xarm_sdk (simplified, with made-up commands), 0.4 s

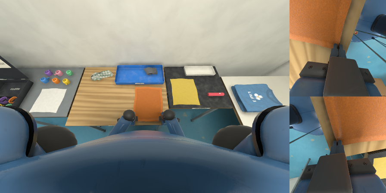R 284 -152 795, 8 1 -100, 100 0 8, 3. L 283 98 796, 8 -1 -100, -100 -1 -8, 7. Base. Head 0 63. Camera 92 0 1623, 46 0 -89, 0 -100 0
right.set_servo_cartesian([284.2, -151.9, 794.9, 175.3, -0.7, 90.1])
right.set_gripper_position(31)
left.set_servo_cartesian([283.5, 97.9, 796.1, -175.2, -0.4, -89.6])
left.set_gripper_position(59)
base.move(0.0, 0.0, 0.0)
head.move(-0.1, 63.0)

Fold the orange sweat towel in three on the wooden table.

right.set_servo_cartesian([327.4, -155.3, 849.3, 178.7, -0.4, 90.1])
right.set_gripper_position(48)
left.set_servo_cartesian([324.3, 95.3, 848.9, -178.6, 0.0, -90.2])
left.set_gripper_position(49)
base.move(-0.1, -0.1, 0.0)
head.move(-0.2, 62.9)
